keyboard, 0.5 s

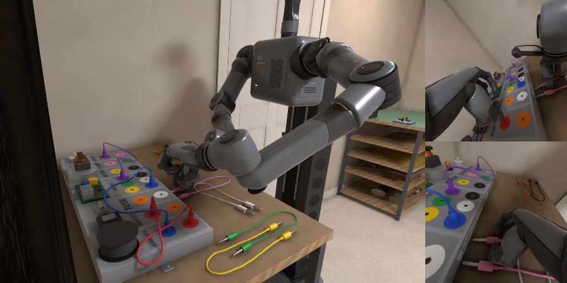R -99 402 789, -33 90 -27, -42 11 90, 9, tips 18 28 108, 26 64 109, 6 44 75, -13 40 67. L -90 272 600, -41 87 28, 71 50 -50, 9, tips 17 -28 107, 26 -64 109, 6 -44 75, -13 -40 67. Base. Camera 408, 1 28 96, 100 -4 0

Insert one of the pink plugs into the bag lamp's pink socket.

R> f13 s1 x2 thumb 0 2 -1 index 0 -2 -1 ring 0 0 -1
